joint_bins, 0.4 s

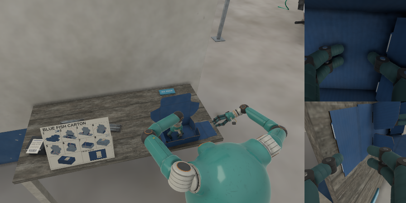R joints 26 65 -21 77 124 -71 -90, 454 -337 54, 16 81 -57, 11 56 82, 39, tips 0 -29 145, 12 27 147, -12 28 147. L joints 82 27 -76 80 75 -80 -26, 480 9 19, 2 -1 -100, 10 99 -1, 39, tips 0 29 145, 12 -27 146, -12 -27 146. Torso joints 471. Base. Camera -284 518 1236, 67 -28 -69, -37 -93 2

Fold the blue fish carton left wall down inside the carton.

128 128 128 127 128 127 128 79 128 128 128 128 128 128 128 128 128 128 128 128 128 128 128 128 82 128 128 128 128 127 128 128 127 128 128 128 128 128
